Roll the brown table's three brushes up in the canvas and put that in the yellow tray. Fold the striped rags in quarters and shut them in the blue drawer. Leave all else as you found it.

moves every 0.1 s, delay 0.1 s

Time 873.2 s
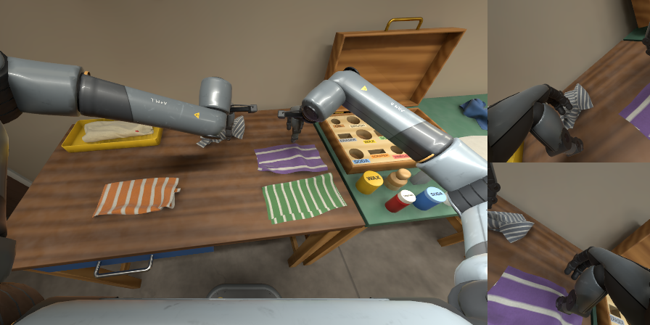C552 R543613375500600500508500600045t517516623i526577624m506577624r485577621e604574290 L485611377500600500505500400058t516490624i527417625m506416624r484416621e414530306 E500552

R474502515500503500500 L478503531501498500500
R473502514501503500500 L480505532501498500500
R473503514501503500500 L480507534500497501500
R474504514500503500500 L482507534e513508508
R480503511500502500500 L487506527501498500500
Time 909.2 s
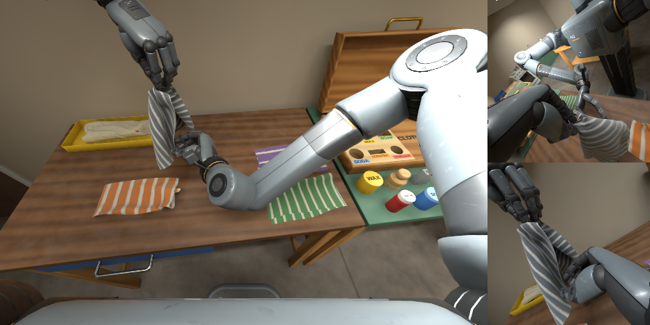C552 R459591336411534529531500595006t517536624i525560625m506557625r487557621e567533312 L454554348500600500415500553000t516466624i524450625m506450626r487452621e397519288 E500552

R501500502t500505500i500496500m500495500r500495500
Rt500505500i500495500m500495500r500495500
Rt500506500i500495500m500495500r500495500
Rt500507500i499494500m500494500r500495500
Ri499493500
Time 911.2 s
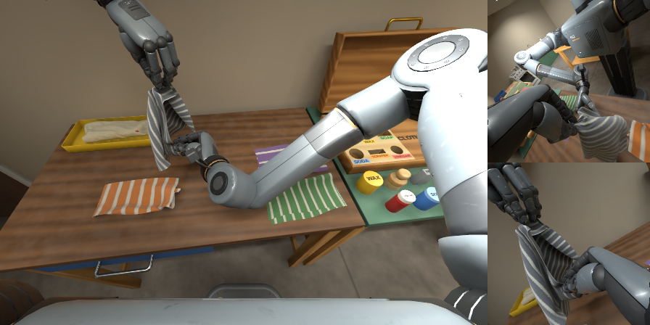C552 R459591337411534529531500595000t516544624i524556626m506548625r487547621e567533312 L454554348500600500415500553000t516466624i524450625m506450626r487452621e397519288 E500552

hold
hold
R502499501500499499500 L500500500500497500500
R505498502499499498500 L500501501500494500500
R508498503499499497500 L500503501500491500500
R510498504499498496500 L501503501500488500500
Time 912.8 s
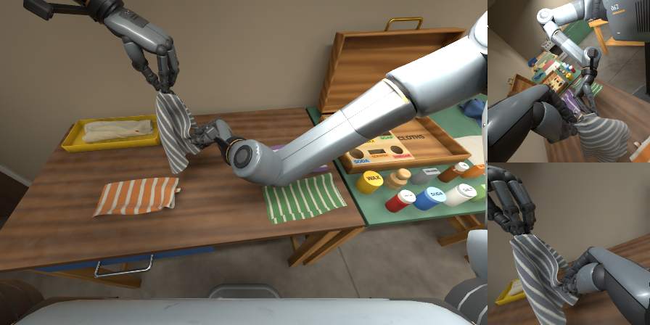C552 R471588341416549521524500597000t516544624i524556626m506548625r487547621e578518305 L455557350501600500400501507000t515466624i524450625m506450626r487452621e390518279 E500552

hold
hold
hold
hold
hold
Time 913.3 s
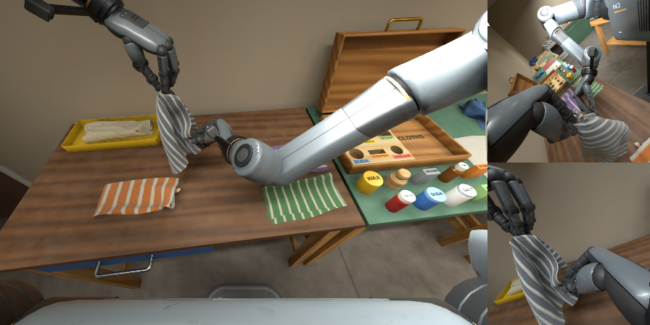C552 R471589341416550521524500597000t516544624i524556626m506548625r487547621e577518305 L455557350501600500400501507000t515466624i524450625m506450626r487452621e390518279 E500552

hold
hold
hold
hold
hold
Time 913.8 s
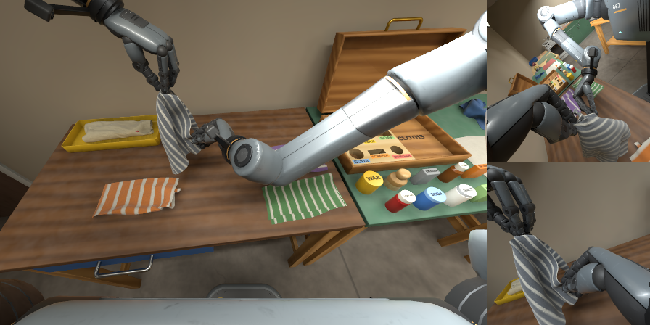C552 R471589341416550521524500597000t516544624i524556626m506548625r487547621e577518305 L455557350501600500400501507000t515466624i524450625m506450626r487452621e390518279 E500552

hold
hold
hold
hold
hold
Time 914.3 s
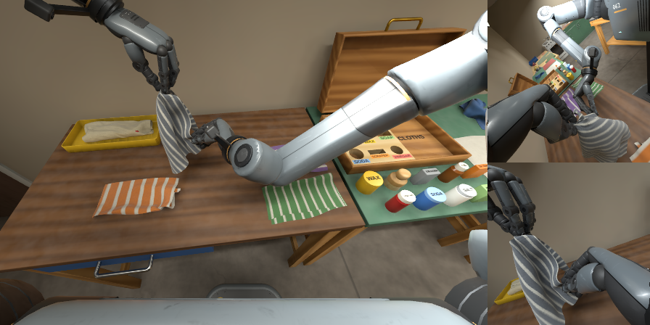C552 R471589341416550521524500597000t516544624i524556626m506548625r487547621e577518305 L455557350501600500400501507000t515466624i524450625m506450626r487452621e390518279 E500552

hold
R503498503500497501500 L500501500500496501500
R507497506500494501500 L501501500500493500500
R511497508500491501500 L502502501500491500500
R513496508500488502500 L502503501500488500500
R513495510500487502500 L502503501500487500500
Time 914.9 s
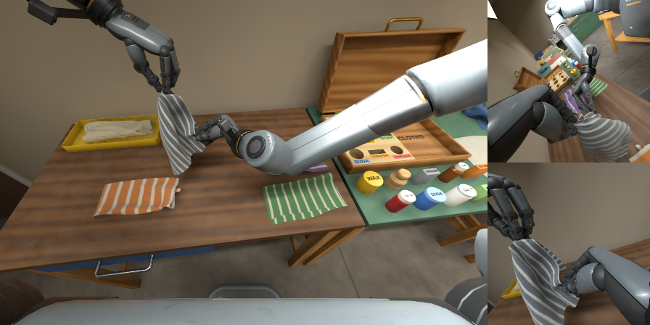C552 R474587344413548510511500599000t516544624i524556626m506548625r487547621e587520302 L455558351500600500400500493000t515466624i524450625m506450626r487452621e388518277 E500552

R513495510500487502500 L502503502500487500500
R511495510500487502500 L501504502500487500500
R511495509499488502500 L501504502501487500500
R510495509499488502500 L501504502501487500500
R511495510500488501500 L501504501500487500500
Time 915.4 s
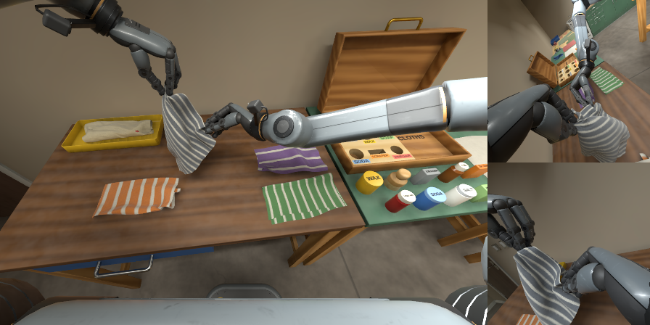C552 R480584348411545488487501599000t516544624i524556626m506548625r487547621e602536296 L456561352500600500405500469000t515466624i524450625m506450626r487452621e386518272 E500552

R512495511500490499500 L501504501500487500500e498497492
R511494509500493496500 L501505502500487500500e499496493
R508492506501496493500 L501505502500487500500
R506491505502499489500 L500505502499487501500
R506492505501500487500 L499505502499488502500
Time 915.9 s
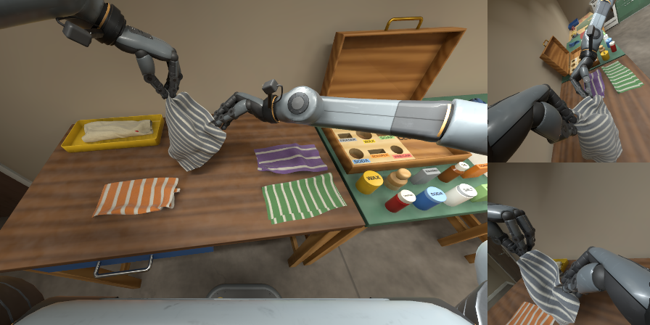C552 R486581352419554479476502597000t516544624i524556626m506548625r487547621e605541294 L457563353499600499416499446000t515466624i524450625m506450626r487452621e385517269 E500552

R507492506501500487500 L500506502499488501500
R507493506501500487500 L501507502499487501500
R507492506501501487500 L501507503499487502500
R506492505501501487500 L501506502499487502500
R505492505501501487500 L501506502499487501500
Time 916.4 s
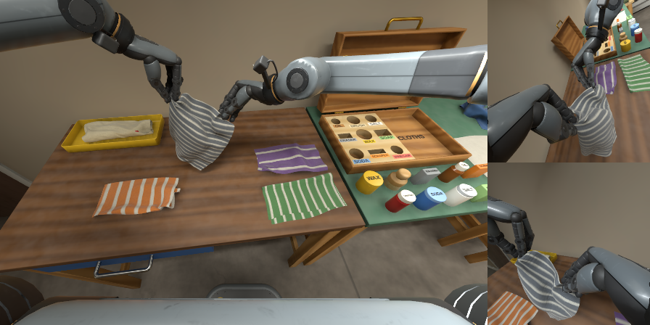C552 R490578355434572481478506597000t516544624i524556626m506548625r487547621e600523294 L457567354497600496431495428000t515466624i524450625m506450626r487452621e385517269 E500552

R505493505501501487500 L500506502499487501500
R505493504501501487500 L500506501499487502500
R505493504501501487500e485478499 L501505501499487501500
R504492505501501487500 L501505501498488501500
R504493505501501487500 L500505501498488501500
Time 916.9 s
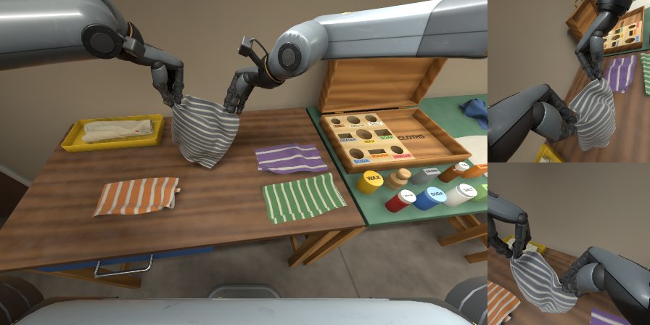C552 R494574358452586483482509598000t516545624i524556626m506548625r487547621e593512294 L457570355496600492451491413000t515466624i524450625m506450626r487452621e386517271 E500552

R504494504500501487500 L500505501498487501500
R503493504500502488500 L501504501499487500500
R503493503501502487500 L501504501499487500500e504496504
R503493503501501487500 L500505500498487501500
R502494503500501488500 L500504500498488501500
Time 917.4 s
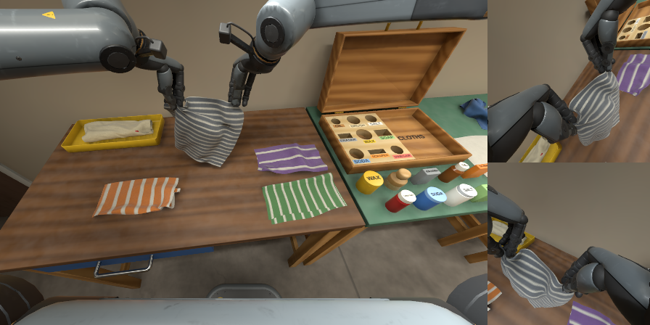C552 R496571360474595484487513598000t516545624i524556626m506548625r487547621e584504294 L457572355497599488474488404000t515466624i524450625m506450626r487452621e388516273 E500552

R502496502500501490500 L501503500499490501500
R501497502501501493500 L501502500499493501500
L500501500
R500499500500500499500
hold
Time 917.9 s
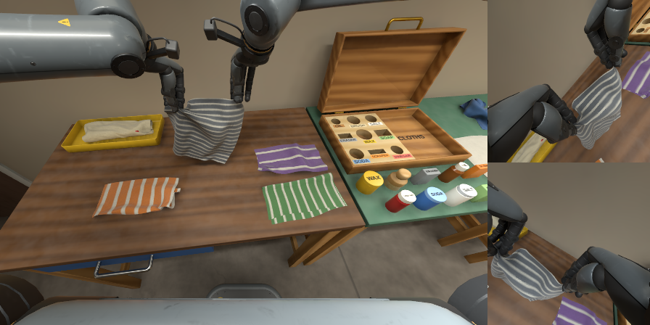C552 R497570361484598485490514598000t516545624i524556626m506548625r487547621e579502295 L457574355498599486484486402000t515466624i524450625m506450626r487452621e389515275 E500552

hold
hold
hold
hold
hold
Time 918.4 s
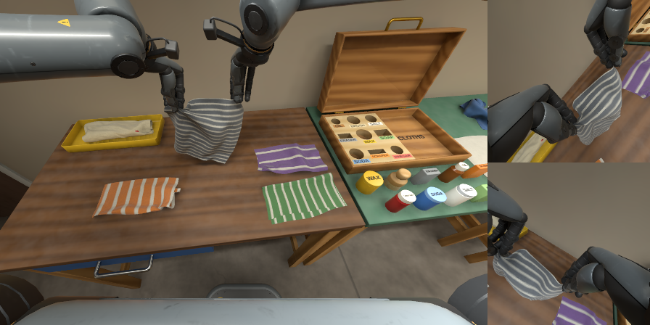C552 R497570361484598484490514598000t516545624i524556626m506548625r487547621e579502295 L457573355497599486484486402000t515466624i524450625m506450626r487452621e389515275 E500552

hold
hold
hold
hold
hold
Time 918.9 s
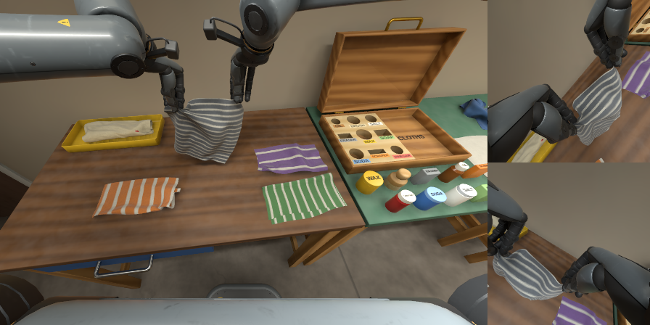C552 R497570361484598484490514598000t516545624i524556626m506548625r487547621e579502295 L457573355497599486484486402000t515466624i524450625m506450626r487452621e389515275 E500552

hold
hold
hold
hold
R501500499 L500501499499497499500
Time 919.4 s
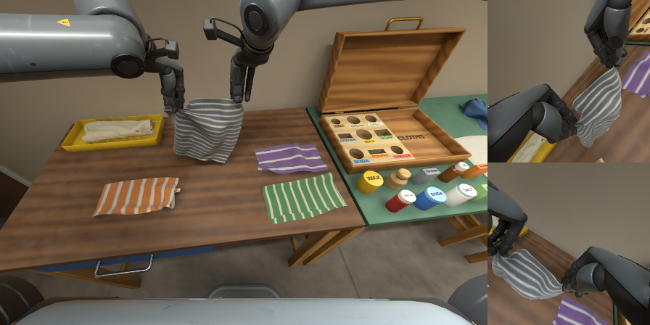C552 R497570361484598484490514598000t516545624i524556626m506548625r487547621e579502295 L457573355497599486484486402000t515466624i524450625m506450626r487452621e389515275 E500552

R501500498499500500500 L500502498499495499500
R502500498498500500500 L499504497499493499500
R502499498498500500500 L498505497498491499500
R502499497498500500500 L498506497498490498500
R502500497498500500500 L498506497498490498500
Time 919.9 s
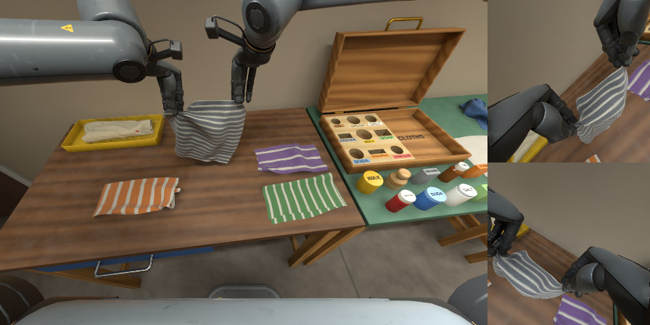C552 R498570359484597482490517598000t516545624i524556626m506548625r487547621e580502294 L457576354502599483498483401000t515466624i524450625m506450626r487452621e389516275 E500552

R502500497497500500500 L498506497498491499500
R502500497497500499500 L499506497498491499500
R502500497498500499500 L499506497497490498500
R501500497498500500500 L498506497497490498500
R502500497498500500500 L498505496498490499500
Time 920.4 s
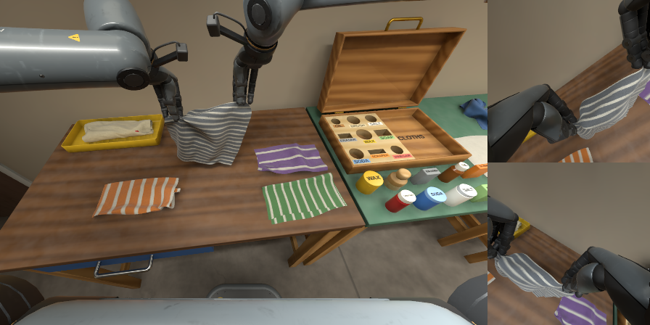C552 R499570358485596477490521597000t516545624i524556626m506548625r487547621e581503295 L456579352509598480516479404000t515466624i524450625m506450626r487452621e389516276 E500552

R502500497498500500500 L498505496498491499500
R502500497497500500500 L499506497498491499500
R502500498 L498506497498491499500e502497501
R502500498498500499500 L499504498498492499500
L499502498499495499500
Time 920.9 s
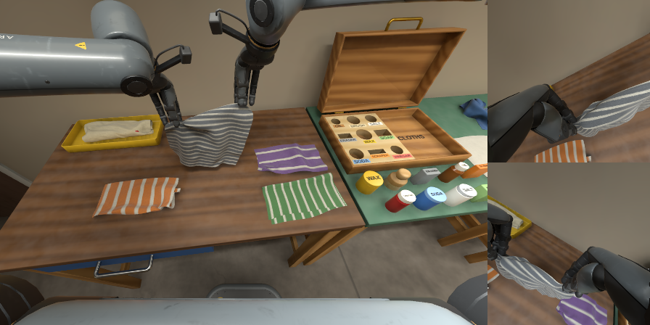C552 R500570356485595473490525596000t516545624i524556626m506548625r487547621e581503295 L456582350514597478531475408000t515466624i524450625m506450626r487452621e390516276 E500552

hold
L500500499500499500500
L500500500
hold
hold
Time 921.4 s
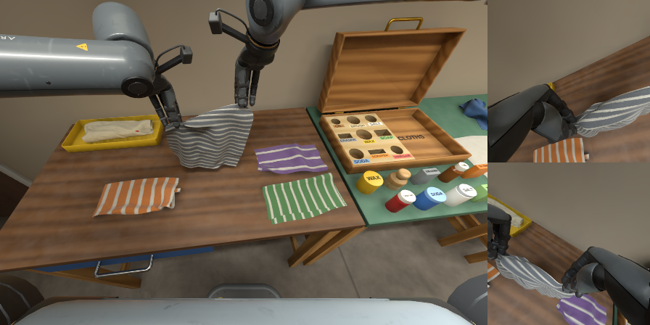C552 R500570356486595473490526596000t516545624i524556626m506548625r487547621e581503295 L455582350515596478533474409000t515466624i524450625m506450626r487452621e389516276 E500552

hold
hold
hold
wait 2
Le496509501
Le494517503
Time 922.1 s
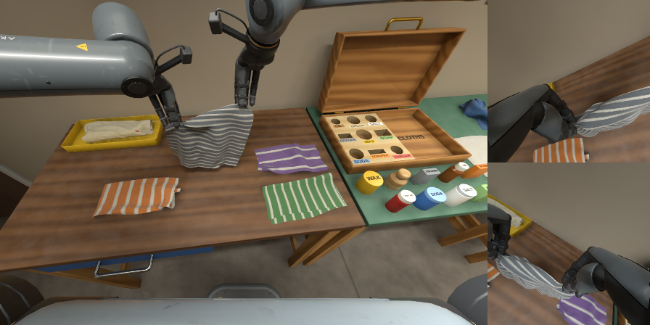C552 R500570356486595473490526596000t516545624i524556626m506548625r487547621e581503295 L455582350515596478533474409000t515466624i524450625m506450626r487452621e389517276 E500552

R500500500 L500500500e494519504
L500500500500500499500e495519504
Le495519504
Le495521504
Le497521505
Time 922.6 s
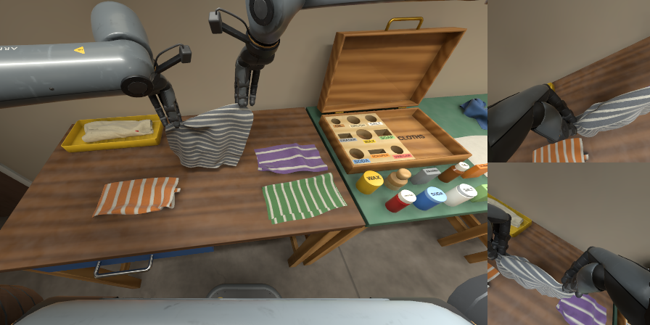C552 R500570356486595473490526596000t516545624i524556626m506548625r487547621e581503295 L455582350516596478533474409000t515466624i524450625m506450626r487452621e386528278 E500552

Le498521505
Le498522505
Le499524506
L500500499e500526506
Le501527506
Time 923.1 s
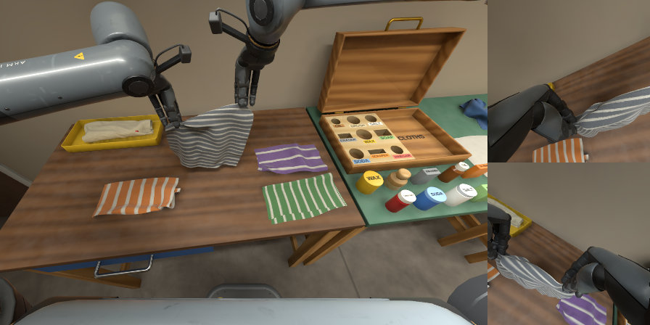C552 R500570356486595473490526596000t516545624i524556626m506548625r487547621e581503295 L455582350515596478533474409000t515466624i524450625m506450626r487452621e385541281 E500552

R501500500 L501501500e503527507
R504502503e500499499 L503503504499500500500e505521508
R507504507499500500500 L506506508
R510506509 L510509511500501499500
R511509508499500500500 L512513511
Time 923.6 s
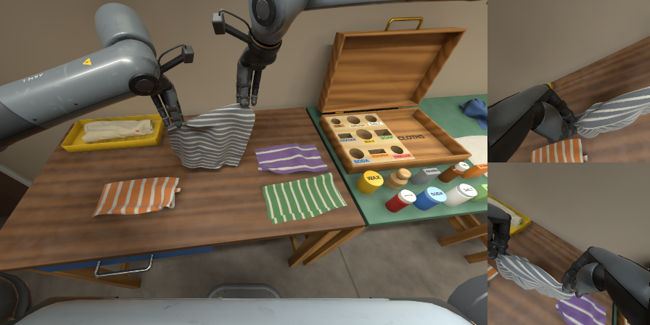C552 R502571358486595472490527596000t516545624i524556626m506548625r487547621e582504295 L457584352516596478533474409000t515466624i524450625m506450626r487452621e388551286 E500552

R508509504499500500500 L511513509500501499500
R504510498498500500500 L508512505499502499500
R501510491498500500500 L504512500
R501510486498500500500 L502512496499501499500
R502511485 L501512490499500499500
